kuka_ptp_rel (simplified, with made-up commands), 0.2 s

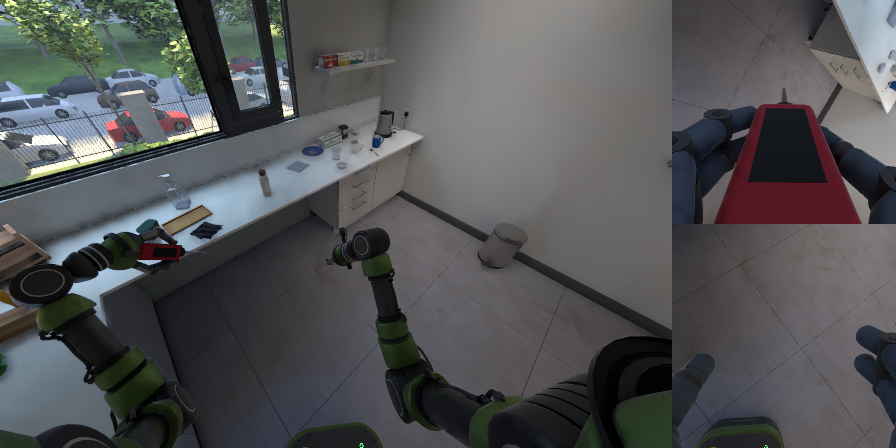R joints -11 14 115 26 -99 95, 605 -100 1112, 52 -14 -84, 7 -98 21, 105, tips 0 -62 146, 12 60 147, -12 61 147. L joints 43 22 116 68 -83 146, 575 424 1248, 56 -34 -76, 71 -27 65, 35, tips 0 27 144, 12 -26 146, -12 -24 146. Torso joints 737. Base. Head -6 43. Camera 118 -8 1748, 72 -8 -69, -10 -99 0

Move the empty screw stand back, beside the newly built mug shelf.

R: PTP_REL {A1 0.04, A2 -0.04, A3 0.08, A4 0.04, A5 -0.02, A6 -0.01}
R: GRIP(105.7)
L: PTP_REL {A1 -0.01, A2 -0.03, A3 0.11, A4 -0.01, A5 -0.02, A6 0.05}
L: GRIP(20.3)
SET_base({forward 49.5, left 22.1, turn_left 2.49})
